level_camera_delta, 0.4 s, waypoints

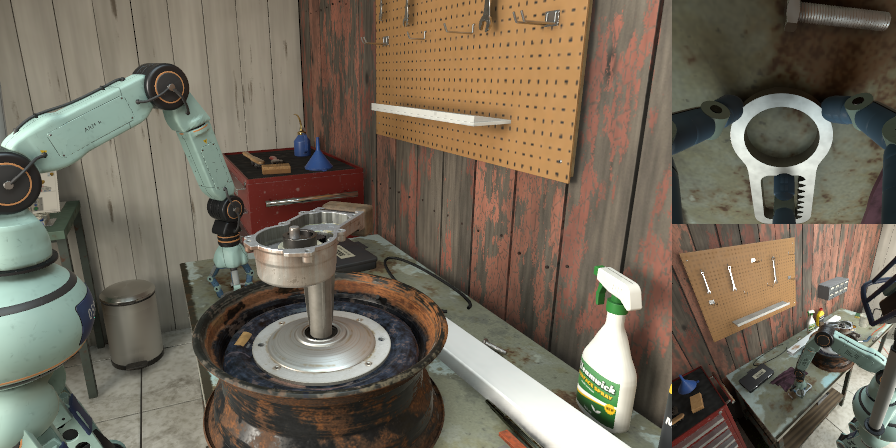R -301 596 1287, 1 100 0, 99 -1 -17, 69, tips 0 -41 146, 33 19 146, -42 24 146. Base. Camera 610, -1 30 95, 100 3 0

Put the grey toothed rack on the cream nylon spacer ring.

R500491500501500500486t500531488i462478480m541476483 B500500500
